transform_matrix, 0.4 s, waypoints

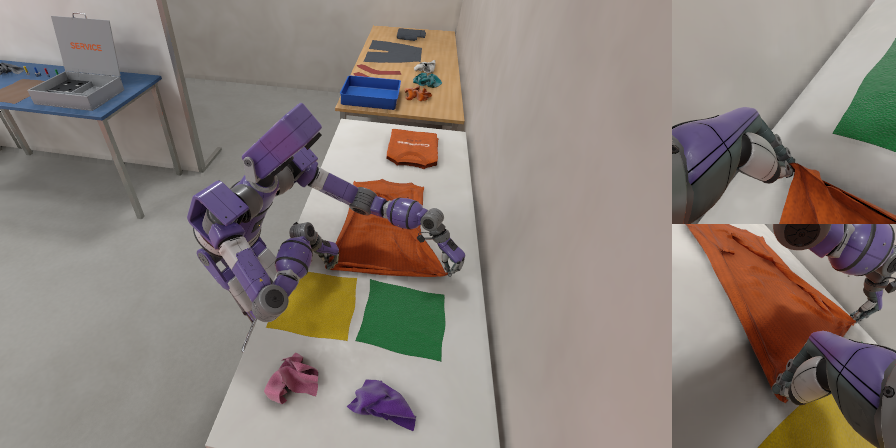R 305 79 830, -3 -3 -100, 62 79 -5, 0, tips 13 49 122, 22 46 124, 1 50 127, -13 47 122. L 729 293 838, 9 -1 -100, -99 14 -9, 0, tips 14 -42 125, 22 -52 126, 5 -45 125, -13 -47 122. Base. Camera 891 -806 1956, -40 64 -66, 84 54 2
right matrix: -0.787 0.616 -0.035 0.305 0.617 0.787 -0.033 0.079 0.007 -0.047 -0.999 0.830; gripper: 0.000; thumb: 0.013 0.049 0.122; index: 0.022 0.046 0.124; middle: 0.001 0.050 0.127; ring: -0.013 0.047 0.122
left matrix: -0.137 -0.986 0.092 0.729 -0.991 0.136 -0.013 0.293 0.001 -0.093 -0.996 0.838; gripper: 0.000; thumb: 0.014 -0.042 0.125; index: 0.022 -0.052 0.126; middle: 0.005 -0.045 0.125; ring: -0.013 -0.047 0.122
base: 0.000 0.000 0.000

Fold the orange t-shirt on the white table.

right matrix: -0.787 0.616 -0.035 0.305 0.617 0.786 -0.033 0.079 0.007 -0.047 -0.999 0.831; thumb: 0.019 0.078 0.105; index: 0.018 0.027 0.114; middle: 0.006 0.037 0.119; ring: -0.013 0.048 0.122
left matrix: -0.137 -0.986 0.093 0.729 -0.991 0.136 -0.013 0.293 0.000 -0.094 -0.996 0.838; thumb: 0.020 -0.078 0.104; index: 0.019 -0.027 0.114; middle: 0.005 -0.036 0.119
